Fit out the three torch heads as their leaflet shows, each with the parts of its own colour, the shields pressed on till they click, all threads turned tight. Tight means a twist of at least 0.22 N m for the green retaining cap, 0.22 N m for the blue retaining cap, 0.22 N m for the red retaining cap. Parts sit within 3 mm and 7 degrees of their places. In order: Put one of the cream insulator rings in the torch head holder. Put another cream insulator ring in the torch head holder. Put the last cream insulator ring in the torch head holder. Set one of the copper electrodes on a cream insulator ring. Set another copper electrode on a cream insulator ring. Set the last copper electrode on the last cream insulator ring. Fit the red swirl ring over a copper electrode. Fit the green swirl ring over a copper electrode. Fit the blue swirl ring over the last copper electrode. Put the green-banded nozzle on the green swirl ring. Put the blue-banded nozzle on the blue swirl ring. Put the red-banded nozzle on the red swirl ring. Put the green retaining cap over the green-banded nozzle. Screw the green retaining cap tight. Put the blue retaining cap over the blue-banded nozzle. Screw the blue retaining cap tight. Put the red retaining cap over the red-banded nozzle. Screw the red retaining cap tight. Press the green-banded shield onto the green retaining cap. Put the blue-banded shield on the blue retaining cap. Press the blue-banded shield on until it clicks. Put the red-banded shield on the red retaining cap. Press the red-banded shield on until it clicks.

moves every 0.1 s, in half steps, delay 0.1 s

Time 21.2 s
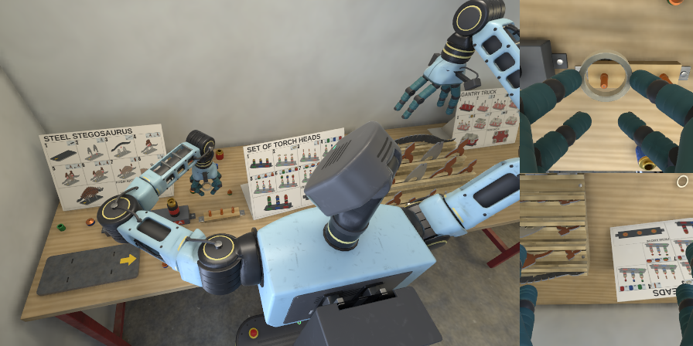C548 R612596403500600500402500479112t519434631i519566631m481566631r481434631e642579343 L460693407500600500598500521033t519524631i519475631m481480629r481517630e424641340

hold
hold
hold
hold
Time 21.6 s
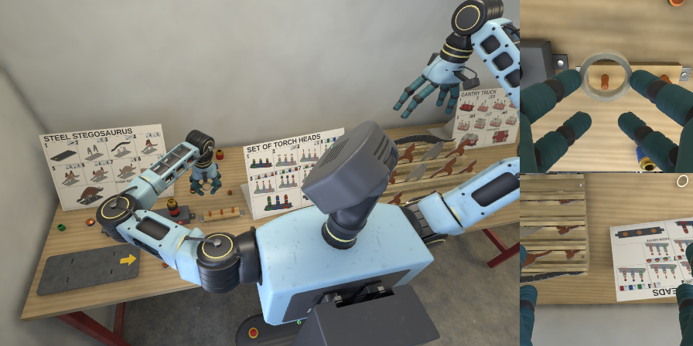C548 R613596403500600500402500479112t519434631i519566631m481566631r481434631e642579343 L460693407500600500598500521033t519524631i519475631m481480629r481517630e424641340

hold
hold
hold
hold
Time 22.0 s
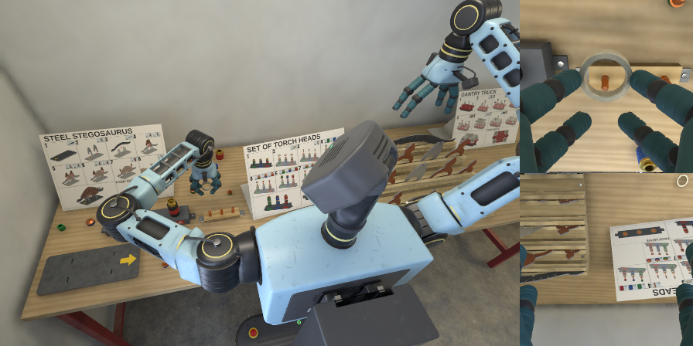C548 R612596404500600500402500479112t519434631i519566631m481566631r481434631e642579343 L460693408500600500598500521033t519524631i519475631m481480629r481517630e424641340

L482488491
L458480485
L429478473
L406480464
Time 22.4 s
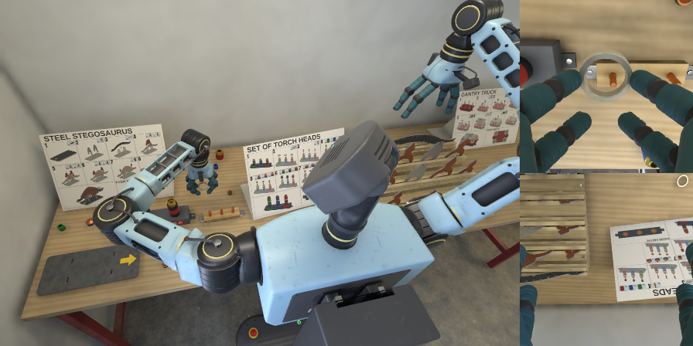C548 R612596403500600500402500479112t519434631i519566631m481566631r481434631e642579343 L455691406500600500598500521033t519524631i519475631m481480629r481517630e423640338

L393484459
L387486458
L384490457
L386492459
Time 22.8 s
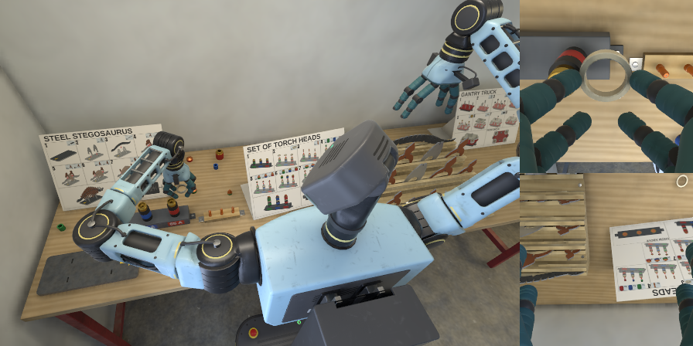C548 R612596403500600500402500479112t519434631i519566631m481566631r481434631e642579343 L436689399500600501598500521033t519524631i519475631m481480629r481517630e418638326

L386494459
L387494458
L387496458
L387496458
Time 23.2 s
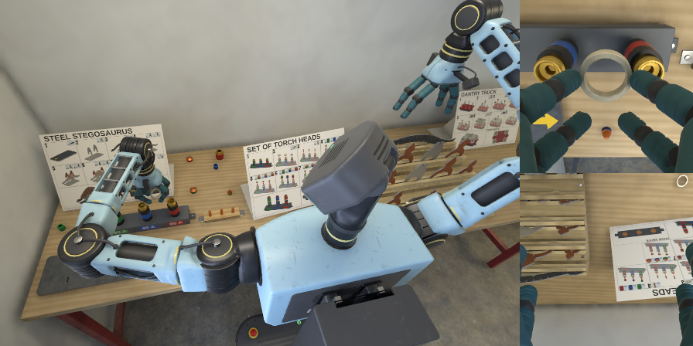C548 R612596403500600500402500479112t519434631i519566631m481566631r481434631e642579343 L418688393501600500598499521033t519524631i519475631m481480629r481517630e416636316

L387498458
L387502458
L387506458
L394512461
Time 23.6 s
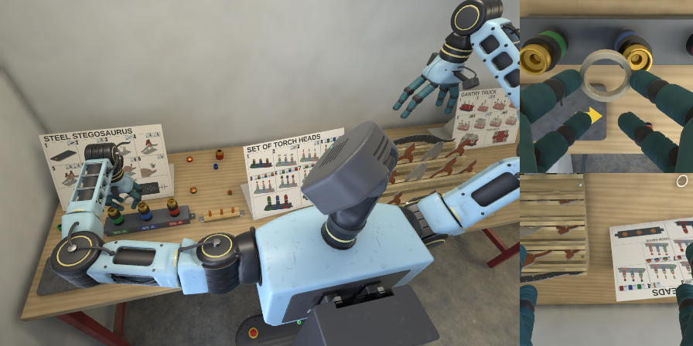C548 R612596403500600500402500479112t519434631i519566631m481566631r481434631e642579343 L395688384501600500598499521033t519524631i519475631m481480629r481517630e416635311

L422526470
L453536481
L480528492
L495514496
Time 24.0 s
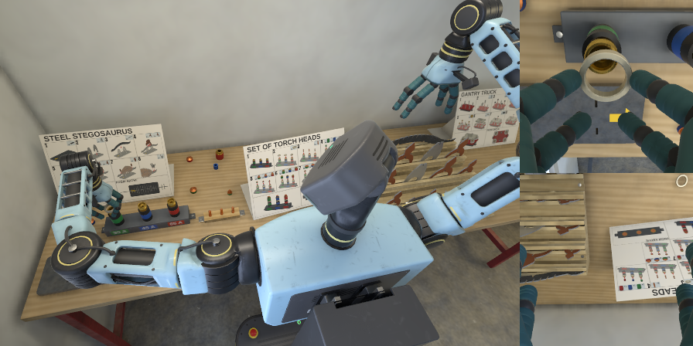C548 R612596403500600500402500479112t519434631i519566631m481566631r481434631e642579343 L381693379501600500598499521033t519524631i519475631m481480629r481517630e416636311

hold
hold
hold
hold
hold
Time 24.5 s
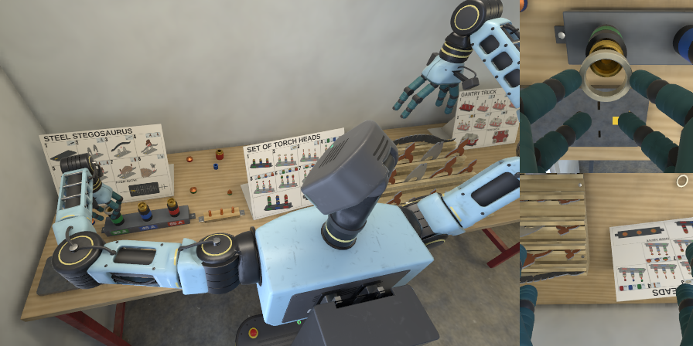C548 R612596403500600500402500479112t519434631i519566631m481566631r481434631e642579343 L381694379500600500598500521033t519524631i519475631m481480629r481517630e416636311

hold
hold
L504498499
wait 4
L501498502
L501500504
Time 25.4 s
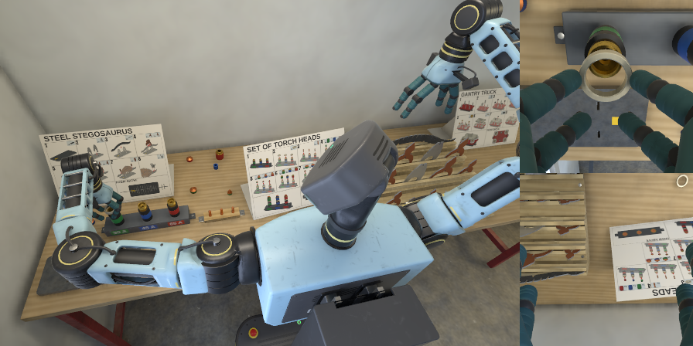C548 R612596403500600500402500479112t519434631i519566631m481566631r481434631e642579343 L381694379500600500598500521033t519524631i519475631m481480629r481517630e416636311

L499502506
L499502506
L501504504
L502506503
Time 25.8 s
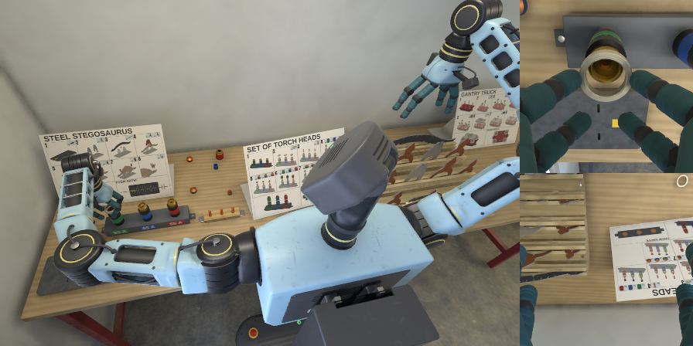C548 R612596403500600500402500479112t519434631i519566631m481566631r481434631e642579343 L381694380500600500598500521033t519524631i519475631m481480629r481517630e416636312

L503506501
L502506499
L501506497
L502506499
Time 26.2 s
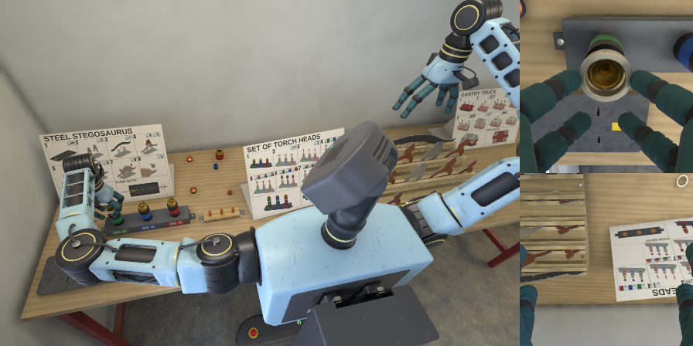C548 R612596403500600500402500479112t519434631i519566631m481566631r481434631e642579343 L381696381500600500598500521033t519524631i519475631m481480629r481517630e416637313

L502508499
L502510499
L503510498
L503510498
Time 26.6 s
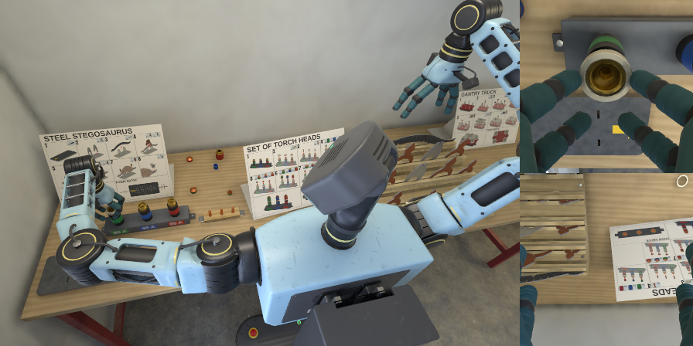C548 R612596403500600500402500479112t519434631i519566631m481566631r481434631e642579343 L381698381500600500598500521033t519524631i519475631m481480629r481517630e416637313

L503510498
L502512499
L502512499
L501508497
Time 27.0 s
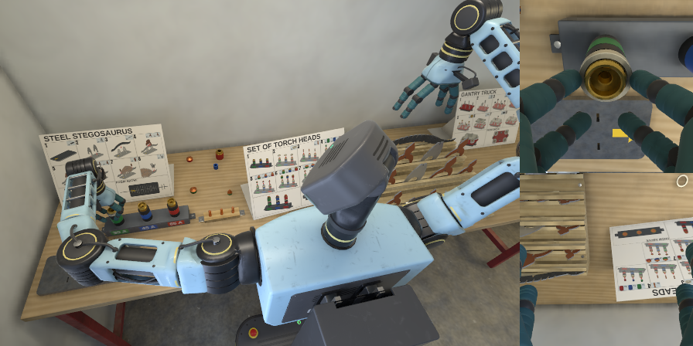C548 R612596403500600500402500479112t519434631i519566631m481566631r481434631e642579343 L381700381500600500598500521033t519524631i519475631m481480629r481517630e416638313

hold
hold
L502498499
hold
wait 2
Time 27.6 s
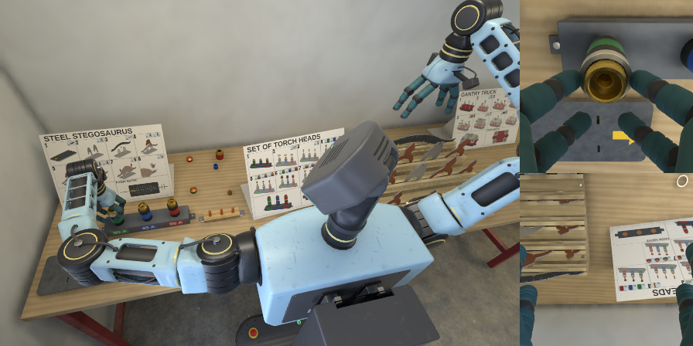C548 R612596403500600500402500479112t519434631i519566631m481566631r481434631e642579343 L381701381500600500598500521033t519524631i519475631m481480629r481517630e416638313

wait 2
Lt500498499i500504499
Lt500501500i500501500
Lt500502500i500498500m500498500r500502500
Lt500504500i500496500m500495500r500505500
Lt500506500i500493500m500491501r500511501
Li500495500m500492501r500511501
Li500498500m500493501
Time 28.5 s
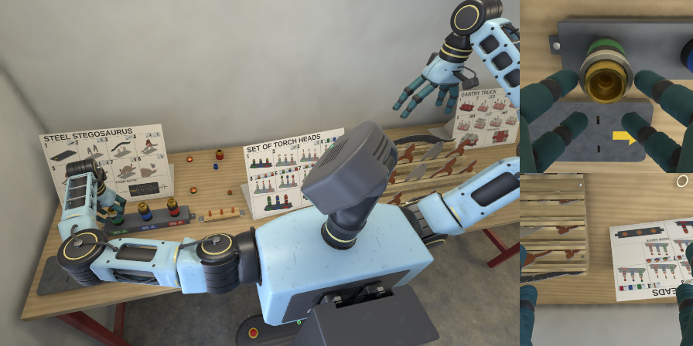C548 R612596403500600500402500479112t519434631i519566631m481566631r481434631e642579343 L381701381500600500598500521042t519529631i519471631m481476630r481522630e416638313

Lr500505501
hold
hold
Lr500501500
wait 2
L503470498t500502500i500498500m500497500r500503500
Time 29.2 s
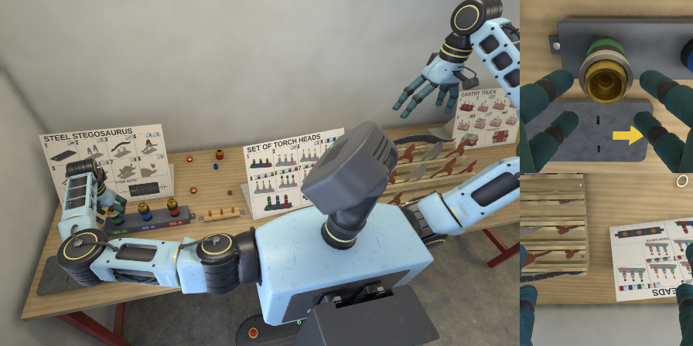C548 R612596403500600500402500479112t519434631i519566631m481566631r481434631e642579343 L381701381500600500598500521047t519532631i519468631m481469631r481531631e416638313

L509446496
L543438495500494500500
L581452491500486500500
L615470488499480498500
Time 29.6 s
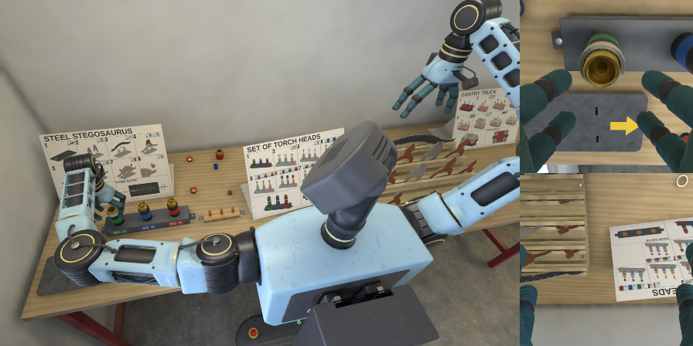C548 R612596403500600500402500479112t519434631i519566631m481566631r481434631e642579343 L383694381500600501597500522050t519533631i519467631m481467631r481533631e416636311

L628484486499476498500
L635494486499472498500
L636498488499470498500
L638500487499470498500
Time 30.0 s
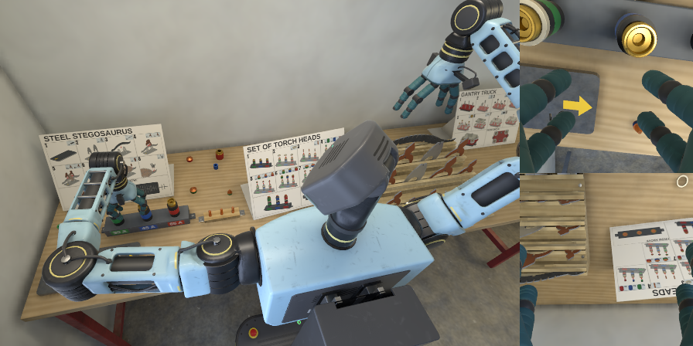C548 R612596403500600500402500479112t519434631i519566631m481566631r481434631e642579343 L404690379499600500593501536050t519533631i519467631m481467631r481533631e416634303

L637502485499468496500
L637502485499466496500
L635504486499464496500
L635504486499464498500
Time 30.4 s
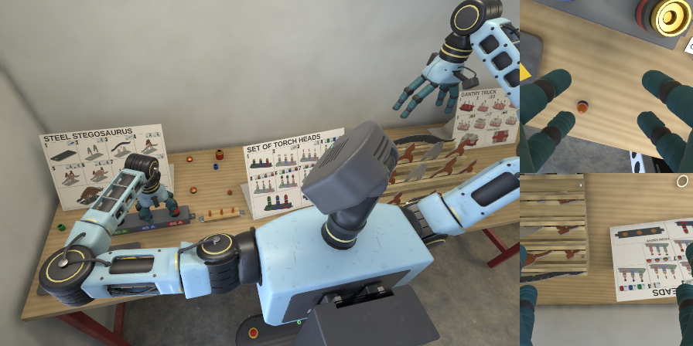C548 R612596403500600500402500479112t519434631i519566631m481566631r481434631e642579343 L428690377499600500585501553050t519533631i519467631m481467631r481533631e417633302

L636506488499464498500
L636506488501464497500
L635508486501462497500e502524564
L637508485501462497500e506526578
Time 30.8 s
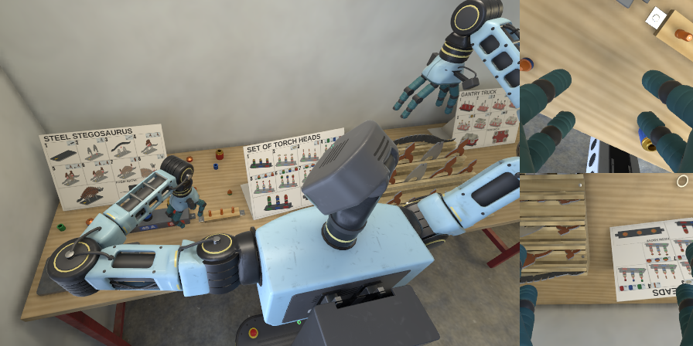C548 R612596403500600500402500479112t519434631i519566631m481566631r481434631e642579343 L451691376499600500571501571050t519533631i519467631m481467631r481533631e416636308

L635510486499462498500e512530593
L635512486498464497500
L635512486499464498500
L633514486501464497500
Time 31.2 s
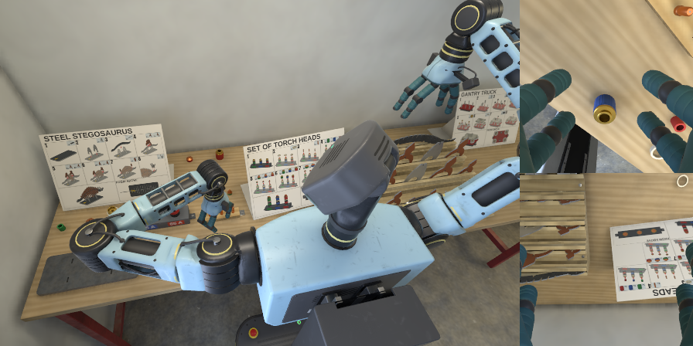C548 R612596403500600500402500479112t519434631i519566631m481566631r481434631e642579343 L475693374499600500552501585050t519533631i519467631m481467631r481533631e418641324

L633516486501466497500
L633518486501466497500
L633522486499468498500
L631526484501470497500
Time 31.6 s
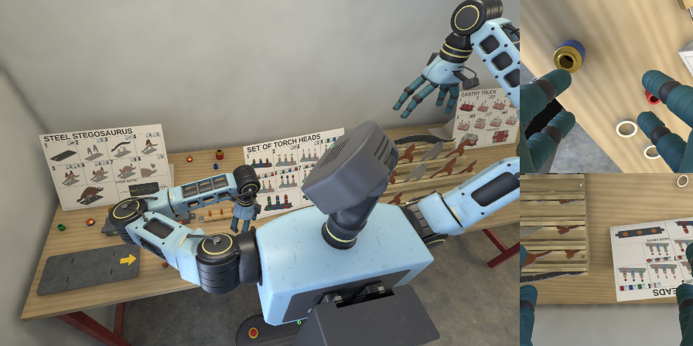C548 R612596403500600500402500479112t519434631i519566631m481566631r481434631e642579343 L499696372499600500533500594050t519533631i519467631m481467631r481533631e428649345

L628532486502470499500
L623542485502472499500e609538569
L614552486501476497500
L586558488501480497500
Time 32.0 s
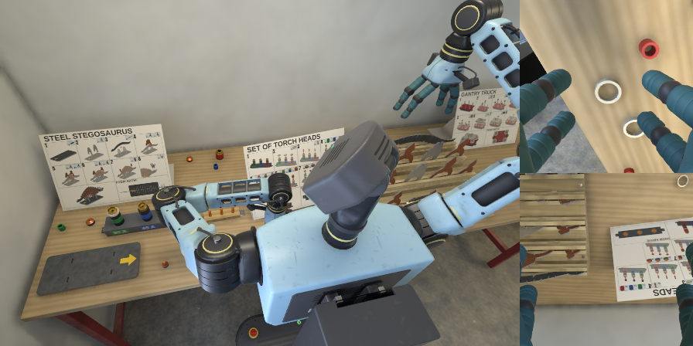C548 R612596403500600500402500479112t519434631i519566631m481566631r481434631e642579343 L520701371499600500517501599050t519533631i519467631m481467631r481534631e448657362

L555558492501484497500
L525542495
hold
hold
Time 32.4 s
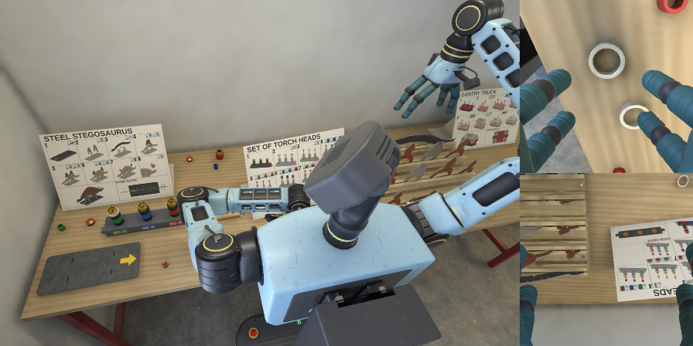C548 R613596403500600500402500479112t519434631i519566631m481566631r481434631e642579343 L535711369499600499505501600050t519533631i519467631m481467631r481534631e459663366

hold
hold
hold
L499500498
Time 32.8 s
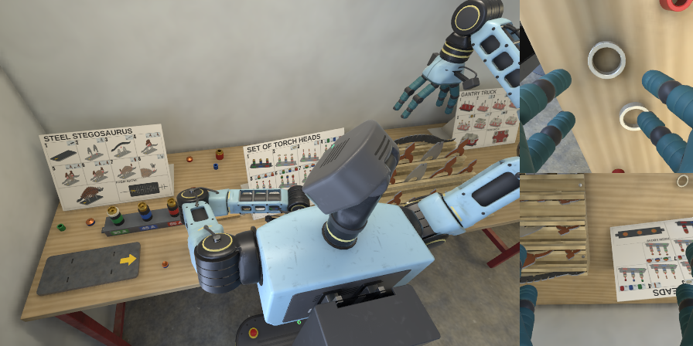C548 R613596403500600500402500479112t519434631i519566631m481566631r481434631e642579343 L535712369500600500504500600050t519533631i519467631m481467631r481534631e459663365

L496500498
L496502498
hold
hold
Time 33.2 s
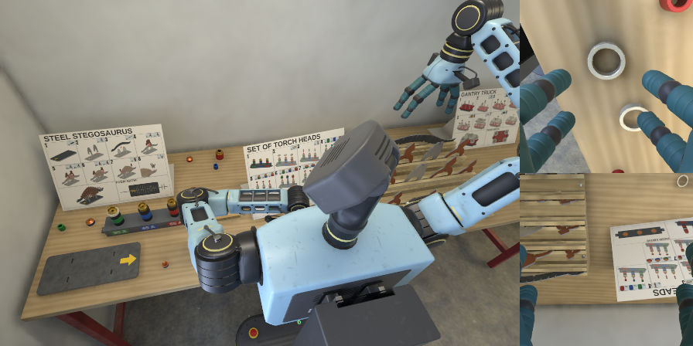C548 R613596403500600500402500479112t519434631i519566631m481566631r481434631e642579343 L535712369500600500504500600050t519533631i519467631m481467631r481534631e459663365

hold
L501514497
L505530497
L508546497
L508552497
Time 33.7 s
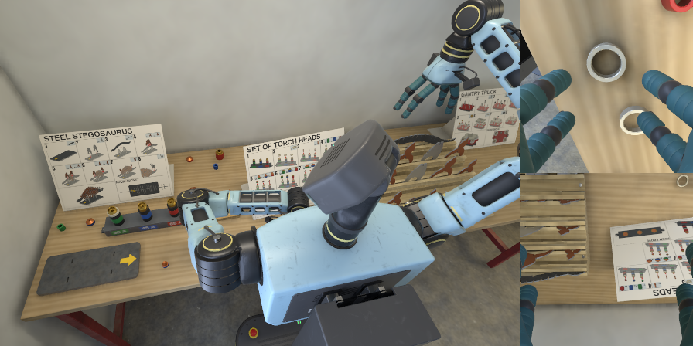C548 R613596403500600500402500479112t519434631i519566631m481566631r481434631e642579343 L535715369500600499504501600050t519533631i519467631m481467631r481534631e459664365

L505552497
L501544497
L499528498
hold
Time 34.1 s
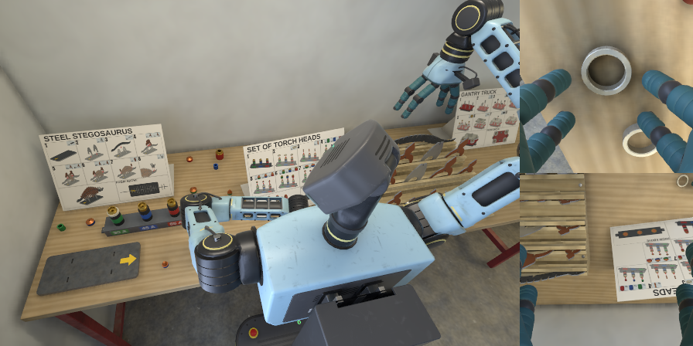C548 R613596403500600500402500479112t519434631i519566631m481566631r481434631e642579343 L536724369500600499504501600050t519533631i519467631m481467631r481534631e460668363

L499502498
hold
hold
Lt500490500i500510500m500510500r500490500
Lt500497500i500505500m500505500r500495500
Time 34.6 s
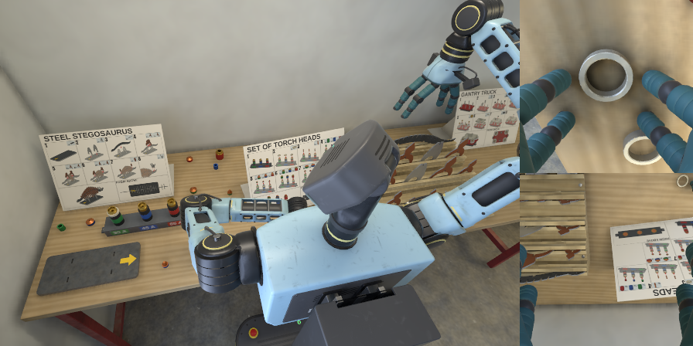C548 R613596403500600500402500479112t519434631i519566631m481566631r481434631e642579343 L536726369500600500504500600050t519533631i519467631m481467631r481533631e460668363

Lt500496500i500508499m500507500r500492499
Lt500496499i500507498m500507499r500492498
hold
Lt500495499i500505499m500505499r500494499
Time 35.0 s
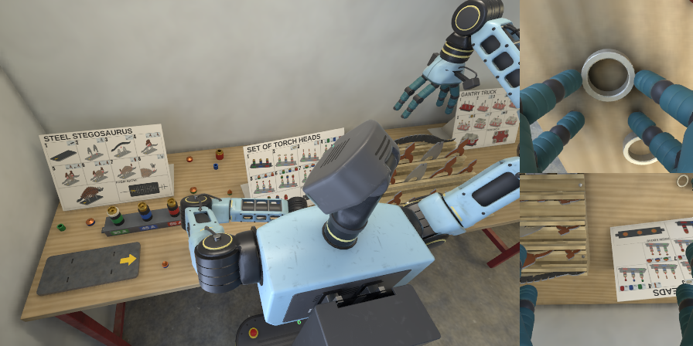C548 R613596403500600500402500479112t519434631i519566631m481566631r481434631e642579343 L536726369500600500504500600035t519527630i519475630m481476630r481524630e460668363

Li500505500m500504500
L499500498t500496500m500503500r500497500
L498502497t500496500i500507499
Lt500495500r500498500
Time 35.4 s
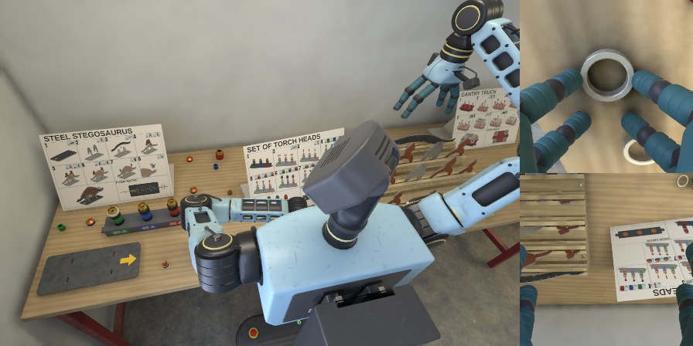C548 R613596403500600500402500479112t519434631i519566631m481566631r481434631e642579343 L536726369500600500504500600034t519526631i519475631m481480630r481520629e460668363

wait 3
L499502498500500500500
hold
hold
L496474498500502500500
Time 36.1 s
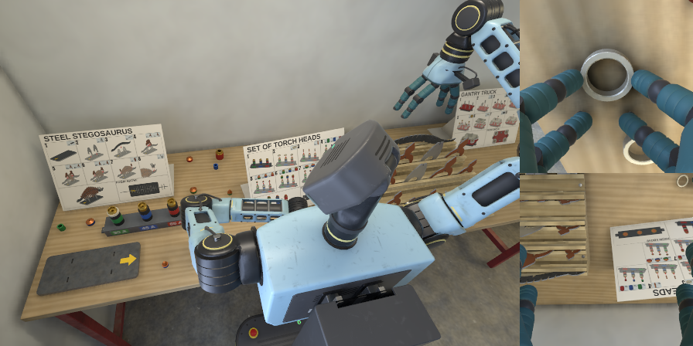C548 R613596403500600500402500479112t519434631i519566631m481566631r481434631e642579343 L536726369500600500504500600034t519525631i519476631m481481630r481518629e460668363

L490448499500506500500
L472422502500512500500
L450410505500520500500
L423412508500526500500
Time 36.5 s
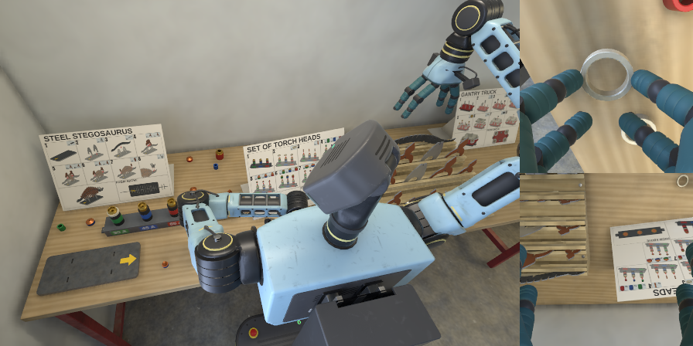C548 R613596403500600500402500479112t519434631i519566631m481566631r481434631e642579343 L534716370500600500509500600034t519525631i519476631m481481630r481518629e458665364

L403422510498528501500
L390436512498530501500
L384448513498532501500
L379458514498534501500
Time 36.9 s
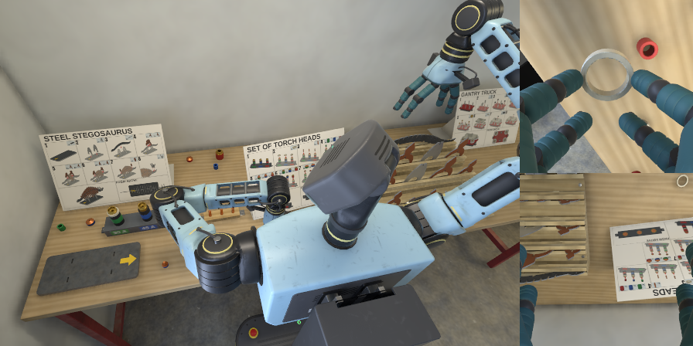C548 R612596403500600500402500479112t519434631i519566631m481566631r481434631e642579343 L517703372501600500526500596033t519525631i519476631m481481630r481518629e444656360

L377464515498536501500
L376470516501538502500
L375474514501538502500
L373478516501538502500
